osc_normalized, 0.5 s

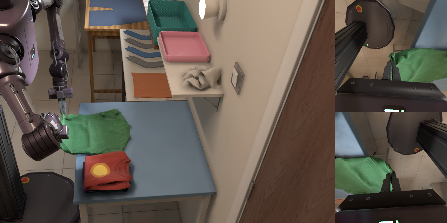R 193 -56 53, 7 44 -90, -100 4 -6, 5. L 194 146 55, 6 -44 -90, 100 2 6, 2. Base. Camera 410 -1249 1203, 17 76 -63, 99 -14 9

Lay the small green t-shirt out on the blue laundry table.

[-0.037, 0.001, -0.098, 0.000, 0.035, 0.015, 0.88, -0.036, 0.001, -0.097, 0.000, 0.036, -0.017, 0.97, 0.000, 0.000, 0.000]
